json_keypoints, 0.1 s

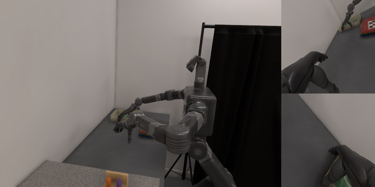R 562 -386 32, 7 2 -100, 93 35 7, 96, tips 16 -7 123, 21 106 124, 4 106 125, -13 107 122, -28 104 103. L 428 202 194, 15 -15 -98, -69 69 -21, 96, tips 15 12 123, 21 -105 124, 4 -106 125, -12 -106 122, -28 -104 102. Base. Camera 178 1270 760, 15 -96 -26, -98 -17 6
{"right": {"points": [553.8, -388.5, 151.8, 507.5, -406.9, 28.1, 615.7, -365.8, 36.0], "thumb": [15.8, -7.0, 123.3], "index": [21.4, 106.3, 124.0], "middle": [4.0, 106.0, 124.9], "ring": [-12.7, 106.9, 121.8], "little": [-27.7, 103.8, 102.6]}, "left": {"points": [410.2, 219.5, 311.2, 387.7, 242.3, 181.8, 467.9, 161.9, 205.8], "thumb": [15.1, 12.4, 122.9], "index": [21.4, -105.4, 124.3], "middle": [3.8, -106.3, 125.4], "ring": [-12.2, -106.2, 121.9], "little": [-28.5, -104.3, 102.3]}, "base": [0.0, 0.0, 0.000]}

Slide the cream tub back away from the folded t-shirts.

{"right": {"points": [547.6, -408.6, 150.8, 501.0, -426.6, 27.3, 609.3, -385.9, 34.9], "thumb": [15.2, -7.2, 123.2], "index": [21.4, 106.3, 124.2], "middle": [4.2, 105.4, 124.8], "ring": [-12.6, 106.1, 121.9], "little": [-29.3, 104.4, 102.2]}, "left": {"points": [410.4, 219.5, 311.1, 387.9, 242.2, 181.7, 468.1, 161.9, 205.7], "thumb": [15.2, 11.8, 122.6], "index": [21.4, -105.4, 124.4], "middle": [3.9, -105.9, 125.3], "ring": [-12.2, -106.4, 121.9], "little": [-28.5, -104.4, 102.4]}, "base": [0.0, 0.0, -0.001]}
